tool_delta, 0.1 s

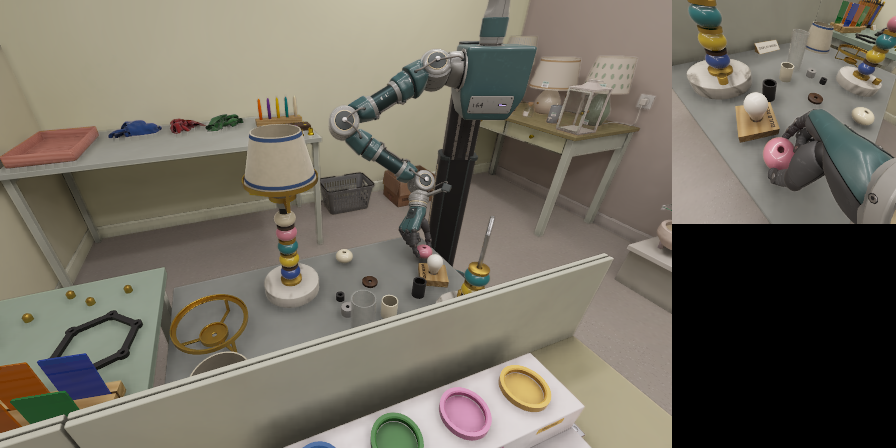R 272 622 862, 31 90 -31, -71 0 -70, 32, tips 15 14 124, 15 78 125, 6 43 69, -10 40 61, -21 39 55. Base. Camera 659, -1 52 86, 100 1 0

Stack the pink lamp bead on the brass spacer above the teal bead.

R535509466499500500485t501521497i502479496m500500498r500500498l500500498 B500500500
